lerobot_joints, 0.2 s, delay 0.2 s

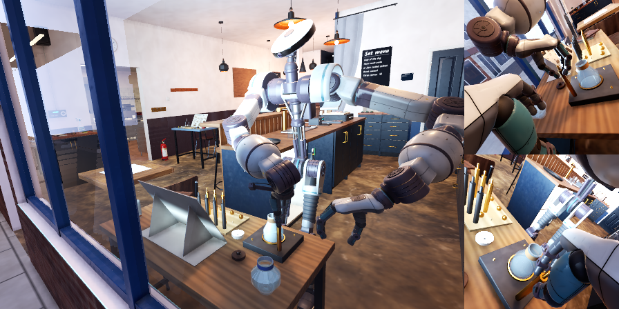R joints 79 -13 -92 48 96 -111 -142, 567 218 881, -4 -3 -100, -89 -45 5, 11, tips 22 40 153, 34 73 155, 9 70 154. L joints 31 74 -43 93 128 -44 -78, 569 432 892, 13 -23 -96, -47 84 -26, 68, tips 21 -14 153, 34 -102 155, 9 -102 154. Torso joints 554. Base. Camera 1310 658 1338, -73 -65 -22, -65 76 -6
{"right_j1.pos": 78.8, "right_j2.pos": -12.7, "right_j3.pos": -92.0, "right_j4.pos": 47.7, "right_j5.pos": 96.0, "right_j6.pos": -110.6, "right_j7.pos": -141.9, "right_grip.pos": 9, "right_thumb_x.pos": 21.5, "right_thumb_y.pos": 40.2, "right_thumb_z.pos": 153.0, "right_index_x.pos": 33.5, "right_index_y.pos": 73.3, "right_index_z.pos": 154.6, "right_middle_x.pos": 8.6, "right_middle_y.pos": 69.8, "right_middle_z.pos": 154.4, "left_j1.pos": 31.3, "left_j2.pos": 74.0, "left_j3.pos": -42.9, "left_j4.pos": 93.5, "left_j5.pos": 128.1, "left_j6.pos": -43.7, "left_j7.pos": -78.1, "left_grip.pos": 57, "left_thumb_x.pos": 21.3, "left_thumb_y.pos": -14.0, "left_thumb_z.pos": 153.2, "left_index_x.pos": 33.6, "left_index_y.pos": -102.0, "left_index_z.pos": 154.6, "left_middle_x.pos": 8.7, "left_middle_y.pos": -102.2, "left_middle_z.pos": 154.5, "t1.pos": 554.1, "forward.pos": 0.0, "left.pos": 0.0, "turn_left.pos": 0.0}

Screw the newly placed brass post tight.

{"right_j1.pos": 78.8, "right_j2.pos": -12.7, "right_j3.pos": -92.0, "right_j4.pos": 47.7, "right_j5.pos": 96.0, "right_j6.pos": -110.5, "right_j7.pos": -141.9, "right_grip.pos": 0, "right_thumb_x.pos": 22.5, "right_thumb_y.pos": 57.6, "right_thumb_z.pos": 147.8, "right_index_x.pos": 32.5, "right_index_y.pos": 64.0, "right_index_z.pos": 151.5, "right_middle_x.pos": 8.7, "right_middle_y.pos": 63.8, "right_middle_z.pos": 150.5, "left_j1.pos": 31.3, "left_j2.pos": 74.0, "left_j3.pos": -42.9, "left_j4.pos": 93.5, "left_j5.pos": 128.1, "left_j6.pos": -43.7, "left_j7.pos": -78.0, "left_grip.pos": 57, "left_thumb_x.pos": 21.3, "left_thumb_y.pos": -14.1, "left_thumb_z.pos": 153.3, "left_index_x.pos": 33.6, "left_index_y.pos": -102.2, "left_index_z.pos": 154.6, "left_middle_x.pos": 8.6, "left_middle_y.pos": -102.2, "left_middle_z.pos": 154.5, "t1.pos": 554.1, "forward.pos": -0.1, "left.pos": 0.1, "turn_left.pos": 0.0}
